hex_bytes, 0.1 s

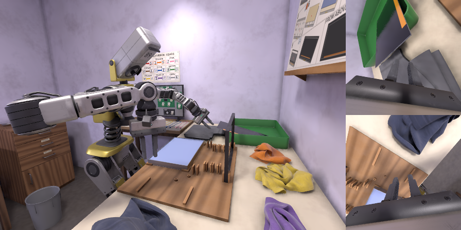R -87 238 530, 0 100 0, -93 0 -37, 26. L 247 310 1121, 69 72 9, -68 68 -26, 24. Base. Camera 401, -1 20 98, 100 4 0

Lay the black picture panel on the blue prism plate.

800800800800800800C477EA7CE8208B881A878C7C800800800
